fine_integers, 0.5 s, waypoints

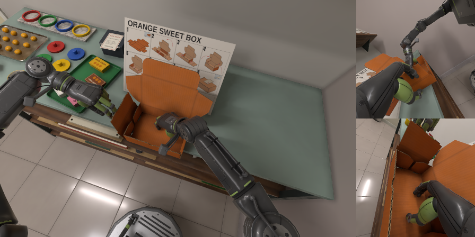R 523 159 877, 1 0 -100, 30 95 0, 56, tips 16 11 124, 23 83 125, 7 83 125, -10 40 66, -21 39 60. L 444 368 968, 7 -41 -91, -18 89 -42, 36, tips 16 -27 123, 23 -74 125, 6 -82 125, -10 -40 64, -21 -39 57. Base. Camera 299 24 1510, 43 18 -89, 49 -87 6
52342,15933,87733,4730,30977,20,5622,1588,1137,12444,2321,8263,12526,670,8255,12525,-996,4035,6579,-2115,3902,5964,44402,36776,96796,-2955,30282,-6653,3572,1566,-2737,12307,2301,-7425,12505,596,-8194,12479,-996,-3991,6385,-2106,-3925,5746,0,0,0

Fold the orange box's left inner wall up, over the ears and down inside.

52266,15660,86933,4651,31021,-117,5769,1491,1051,12453,2420,8262,12526,689,8404,12622,-1002,4062,6563,-2086,3895,5969,45594,30565,96796,-2980,30272,-6653,5114,1520,-1330,12443,2338,-8054,12545,604,-7886,12511,-1041,-3972,6548,-2128,-3924,6000,23,-60,4
